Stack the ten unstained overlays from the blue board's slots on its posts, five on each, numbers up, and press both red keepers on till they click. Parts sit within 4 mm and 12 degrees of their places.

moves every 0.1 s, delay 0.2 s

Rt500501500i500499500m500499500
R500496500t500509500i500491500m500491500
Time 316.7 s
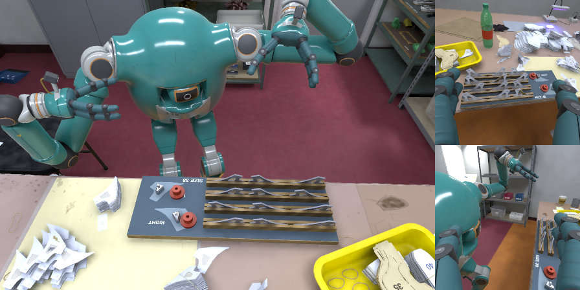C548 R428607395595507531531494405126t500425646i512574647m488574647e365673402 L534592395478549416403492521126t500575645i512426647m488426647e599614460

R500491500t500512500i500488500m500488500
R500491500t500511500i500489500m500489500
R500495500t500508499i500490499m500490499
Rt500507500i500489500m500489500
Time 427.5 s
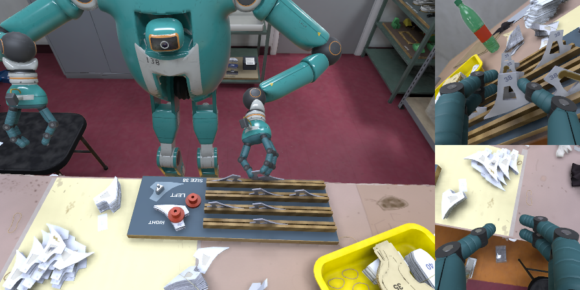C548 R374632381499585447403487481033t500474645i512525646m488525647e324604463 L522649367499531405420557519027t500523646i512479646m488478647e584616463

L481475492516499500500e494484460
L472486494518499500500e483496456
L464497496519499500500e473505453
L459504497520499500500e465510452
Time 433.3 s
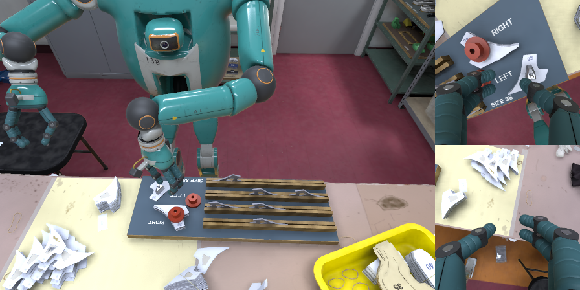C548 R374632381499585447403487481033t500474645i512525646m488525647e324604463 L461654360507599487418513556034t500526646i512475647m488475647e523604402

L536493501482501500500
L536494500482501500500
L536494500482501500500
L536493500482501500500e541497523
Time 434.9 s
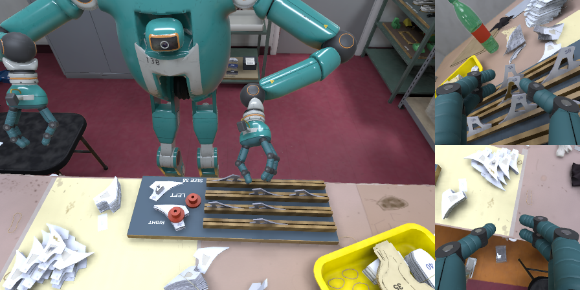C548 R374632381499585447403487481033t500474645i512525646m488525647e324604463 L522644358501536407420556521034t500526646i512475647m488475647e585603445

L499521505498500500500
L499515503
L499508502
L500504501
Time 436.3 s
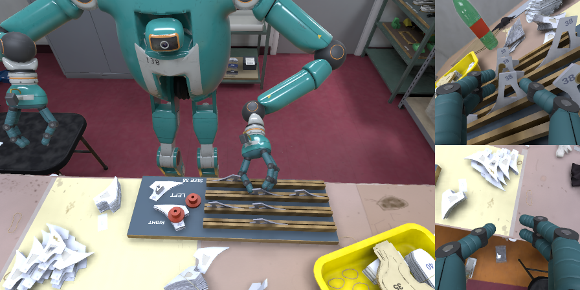C548 R374632381499585447403487481033t500474645i512525646m488525647e324604463 L523658359501530405420557517034t500526646i512475647m488475647e583612450

hold
hold
L500501501499500500500t500495500i500505500m500505500e500499499
hold
L500501501t500498500i500501500m500501500
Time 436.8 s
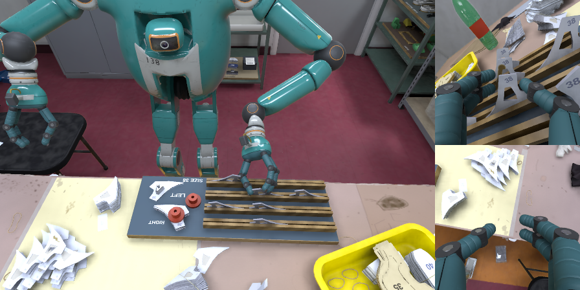C548 R374632381499585447403487481033t500474645i512525646m488525647e324604463 L523658358501530405420557517034t500526646i512475647m488475647e582613450

Lt500498500i500501500m500501500
Li500501500m500502500
hold
hold
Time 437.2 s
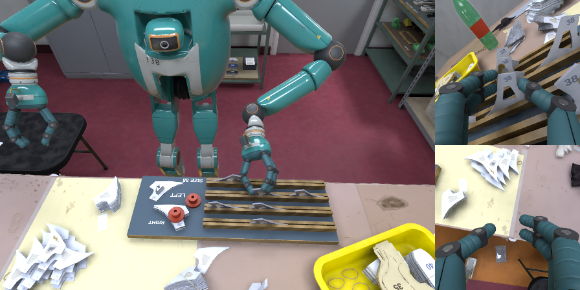C548 R374632381499585447403487481033t500474645i512525646m488525647e324604463 L523658359501529404420557517027t500523646i512478647m488478647e582613450

Lt500499499m500502499
hold
L500499500
L501497499
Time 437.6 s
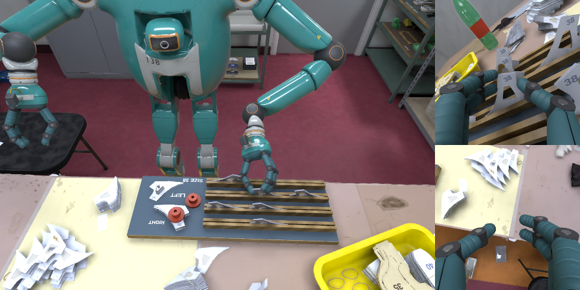C548 R374632381499585447403487481033t500474645i512525646m488525647e324604463 L523658359501529404420557517026t500522646i512479647m488478647e582613450

L502495499
L503493498
L503491497
L503488497
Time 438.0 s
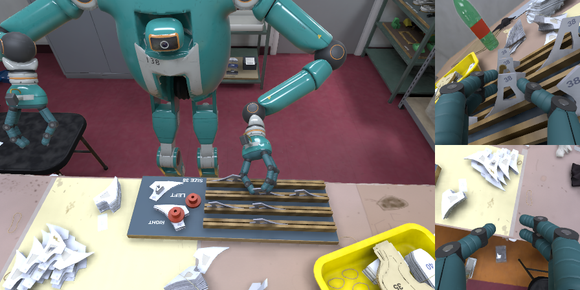C548 R374632381499585447403487481033t500474645i512525646m488525647e324604463 L523657358501529404420557517026t500522645i512479647m488479647e583612450

L502481496501500500500
L500474493503500500500e506480490
L496468491507500499500e505473483
L492468492511499499500e502471478
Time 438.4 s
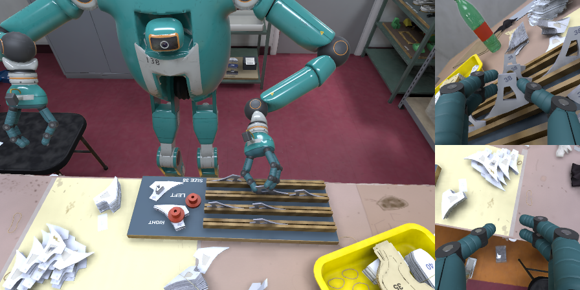C548 R374632381499585447403487481033t500474645i512525646m488525647e324604463 L525652357501530405420557517026t500522645i512479647m488479647e584608449

L483475494515499500500
L475485497517499500500
L467496500518500500500
L461503502520500500500
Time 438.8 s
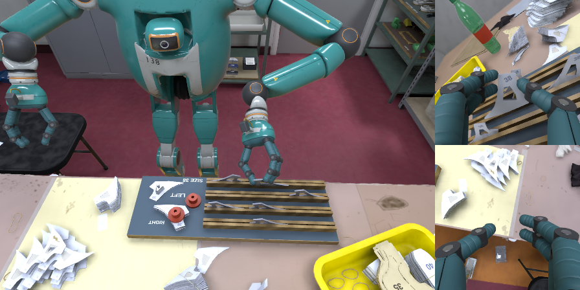C548 R374632381499585447403487481033t500474645i512525646m488525647e324604463 L521639354502544410420555525026t500522645i512479647m488479647e585597440

L459506503520499500500e467504460
L459506503519499500500e464503461
L459507503519499499500e461503465
L459507503520499500500e459503468
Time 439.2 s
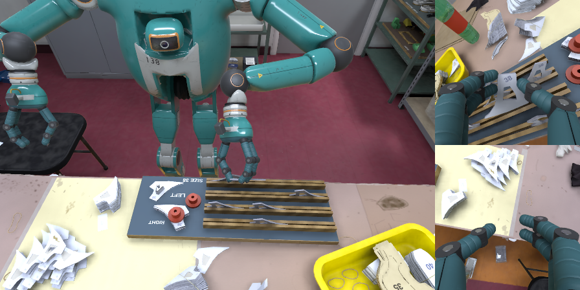C548 R374632381499585447403487481033t500474645i512525646m488525647e324604463 L503640355503570428420545540026t500522645i512479647m488479647e569598420

L460507502520499500500e458502471
L460509502520500500500e456503474
L459506502519500500500e455501477
L459506502518499500500e453499480
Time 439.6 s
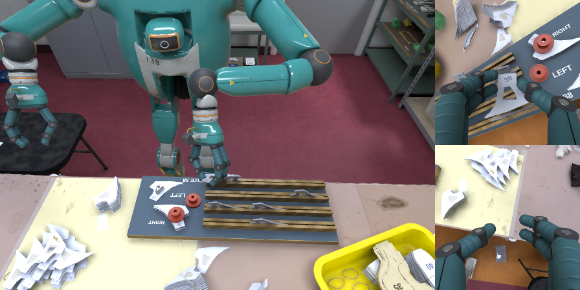C548 R374632381499585447403487481033t500474645i512525646m488525647e324604463 L487644357504586449420534549026t500522645i512479647m488479647e556599411

L459507502519499500500
L460507501519499500500
L460508502519499500500
L462509502518499500500
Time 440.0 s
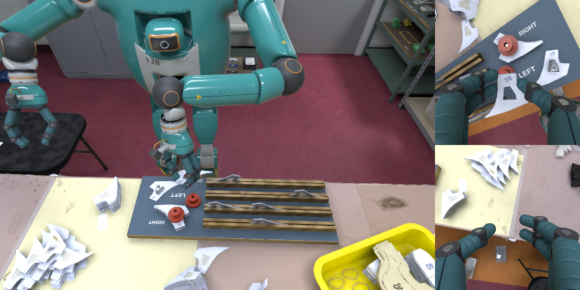C548 R374632381499585447403486481033t500474645i512525646m488525647e324604463 L469647359505597475419519556026t500522645i512479647m488479647e535599402

L467513501516500500500
L475517500513500500500
L486520500509499500500
L494521499506499500500
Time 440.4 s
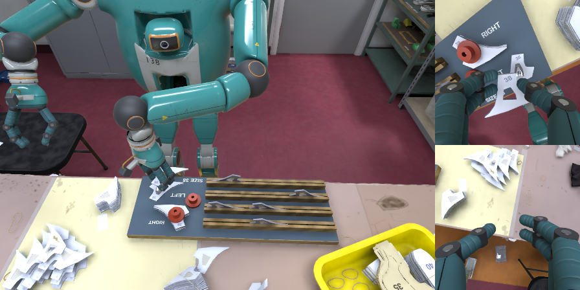C548 R374632381499585447403487481033t500474645i512525646m488525647e324604463 L453651361506600502419503559026t500522645i512479647m488479647e513598399

L499518499503500500500
L499512500501500500500
hold
L500501499500500500500
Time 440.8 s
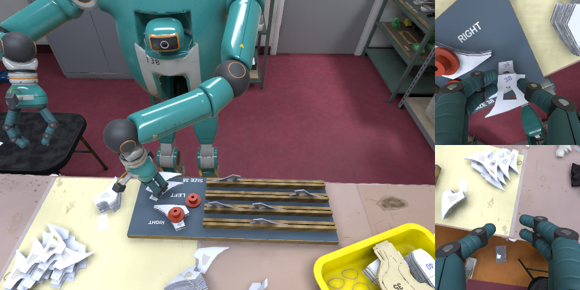C548 R374632381499585447403487481033t500474645i512525646m488525647e324604463 L449660361506599513419497558026t500522645i512479647m488479647e503600401

hold
L500500500
L500501500
L501504499501499499500
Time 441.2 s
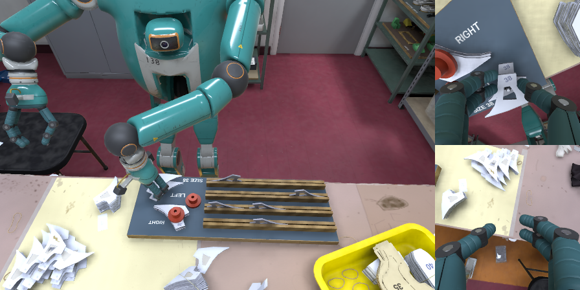C548 R374632381499585447403487481033t500474645i512525646m488525647e324604463 L449661361506599514419497558026t500522645i512479647m488479647e503600401

L501507498502499498500
L500508499
L500508500500500499500
L501508500
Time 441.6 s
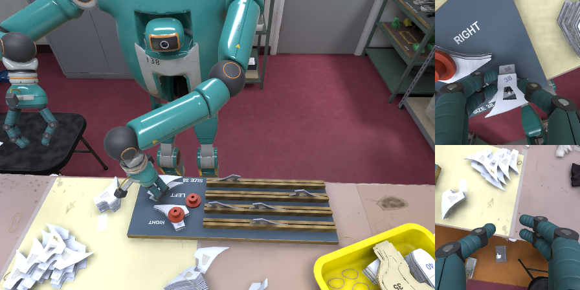C548 R374632381499585447403487481033t500474645i512525646m488525647e324604463 L449663361508599515418498557026t500522645i512479647m488479647e501600401

L501506500
L500504500
L500503500
L500502500
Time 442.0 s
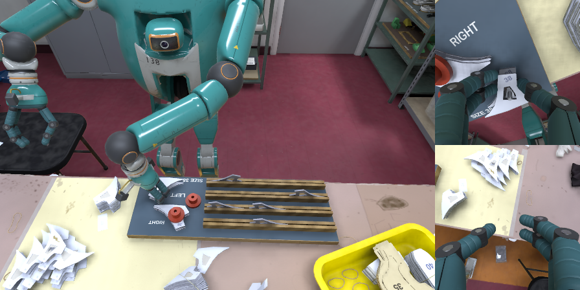C548 R374632381499585447403487481033t500474645i512525646m488525647e324604463 L449666361508598515418498557026t500522645i512479647m488479647e500601402

hold
hold
Lt500499500
Lm500501500
Lt500501500i500499500m500499500
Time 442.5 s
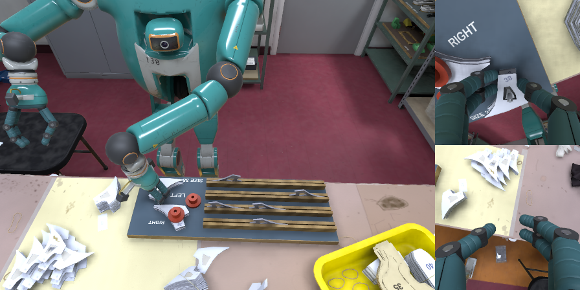C548 R374632381499585447403487481033t500474645i512525646m488525647e324604463 L449666361508598515418498557026t500522645i512479647m488479647e499601402

Lt500502500i500497500m500497500
Lt500503500i500496500m500497500
hold
Lt500502500
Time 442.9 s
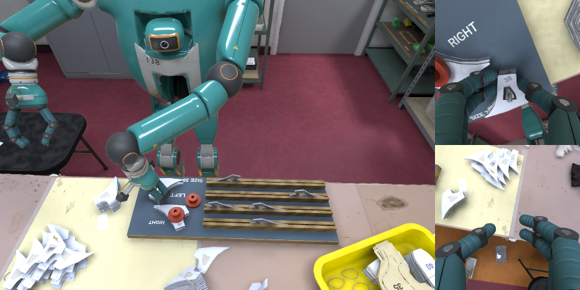C548 R374632381499585447403487481033t500474645i512525646m488525647e324604463 L449666361508599515418498557029t500523645i512478647m488477647e499601402

Lm500499500
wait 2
L500497500
L500492500
L503484500497500500500
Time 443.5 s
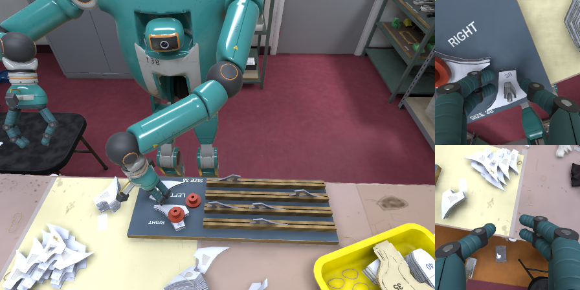C548 R374632381499585447403487481033t500474645i512525646m488525647e324604463 L449666361508598515418498557033t500526645i512475647m488475647e499601402

L508479500493500500500
L518479500489501500500e540498495
L529481501486501501500
L539487502484501501500
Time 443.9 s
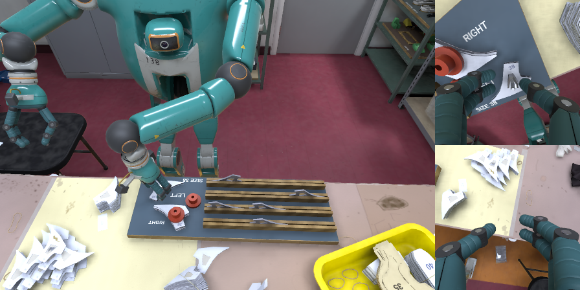C548 R373632381499585447403487481033t500474645i512525646m488525647e324604463 L453658360508600505418504558033t500526645i512475647m488475647e510600400

L545490502482501501500
L547492501481501500500
L548493501482502500500
L548494501482502501500e557497521
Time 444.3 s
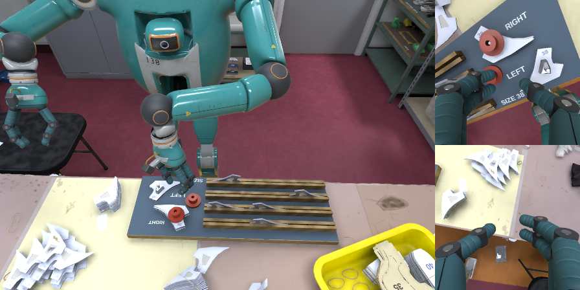C548 R374632381499585447403487481033t500474645i512525646m488525647e324604463 L472653360507597478419518556033t500526645i512475647m488475647e536602403

L548493501482501501500e555495525
L548493501482501501500e552495530
L548494500481501501500e550494534
L548494500481501500500e547492538
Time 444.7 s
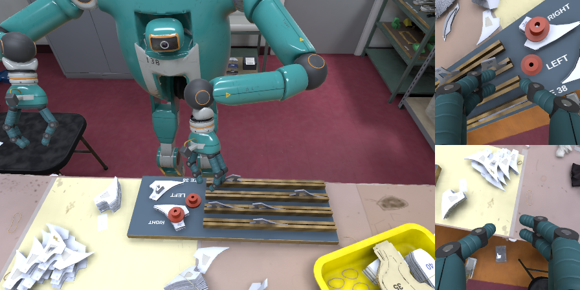C548 R374632381499585447403487481033t500474645i512525646m488525647e324604463 L490650359505589455420530551033t500526645i512475647m488475647e554601410

L548494500482501500500e543490541
L549493499482501501500e540488544
L549496500482501501500e536487545
L548495500481501501500e531486545
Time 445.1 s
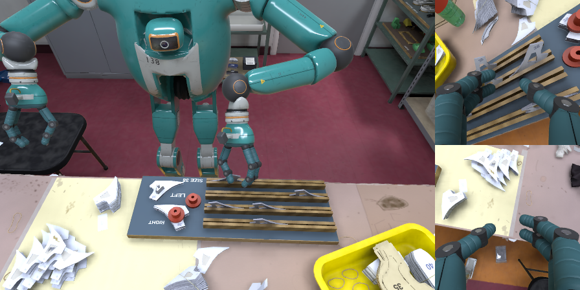C548 R374632381499585447403487481033t500474645i512525646m488525647e324604463 L511647358503573432420542542033t500526645i512475647m488475647e575597426

L548493500480501500500e526485545
L548495500481501500500e521487542
L548496499481501501500
L541502500484501501500e510505537
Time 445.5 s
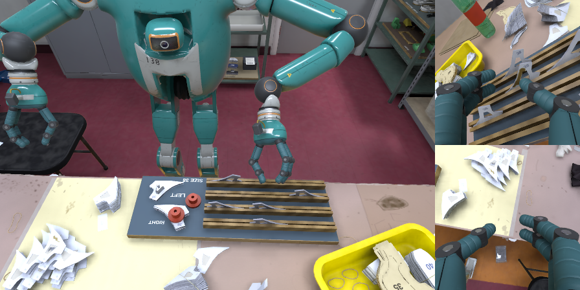C548 R374632381499585447403487481033t500474645i512525646m488525647e324604463 L532644357501551414420552530033t500526645i512475647m488475647e589591445

L532507502486501500500e504520536
L521518505490501500500e497534533
L513525507494500500500e492540530
L506524506e490537524
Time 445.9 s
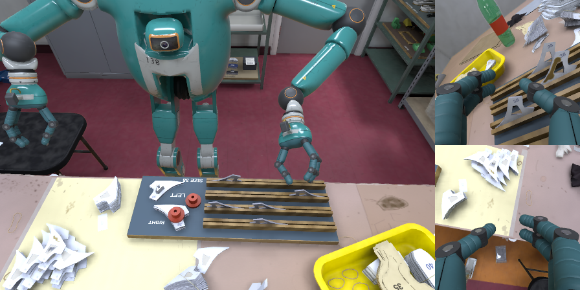C548 R374632381499585447403487481033t500474645i512525646m488525647e324604463 L549647358498531405420556520033t500526645i512475647m488475647e594597465

L502522505498500500500e489531518
L500514503e491522513
L501507502e494513508
Le497507504
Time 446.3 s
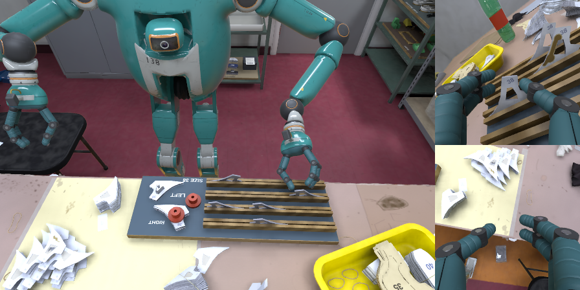C548 R374632381499585447403487481033t500474645i512525646m488525647e324604463 L551655360498527404420557518033t500526645i512475647m488475647e591608472

hold
hold
hold
L500503497500499499500
L500506494e494510498
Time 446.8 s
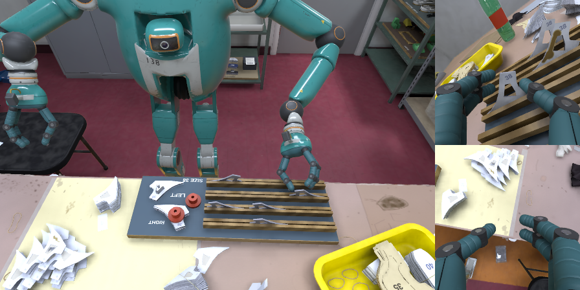C548 R374632381499585447403487481033t500474645i512525646m488525647e324604463 L551656360498527404420557518033t500526645i512475647m488475647e589611475

L500505493e493511499
L500502494e495508499
L500502496e497505499
Le499502500
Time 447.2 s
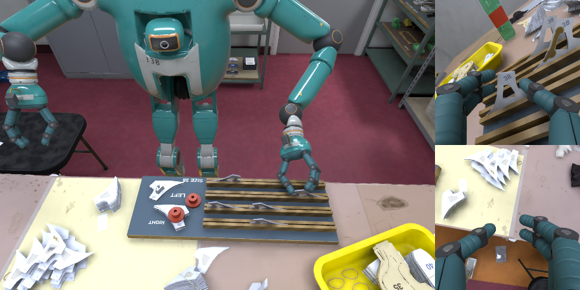C548 R374632381499585447403487481033t500474645i512525646m488525647e324604463 L551658358499527404420558517033t500526645i512475647m488475647e587614474

hold
hold
L500500501t500496500i500504500m500505500
Lt500499500i500501500m500501500e498504504
Lt500499500i500501500m500501500
